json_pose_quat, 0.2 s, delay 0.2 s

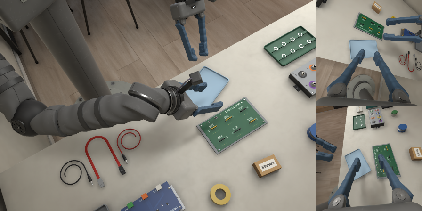R 650 49 122, 28 71 -65, 93 -37 1, 60. L 541 155 127, 55 -38 -75, -25 -93 28, 30. Camera 811 -296 811, -34 31 -89, 78 61 -9
{"right": {"position": [0.650, 0.049, 0.122], "rotation": [0.234, -0.749, -0.512, -0.349], "gripper": 0.060}, "left": {"position": [0.541, 0.155, 0.127], "rotation": [0.177, 0.931, -0.076, 0.309], "gripper": 0.030}}

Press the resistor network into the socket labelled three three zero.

{"done": true}
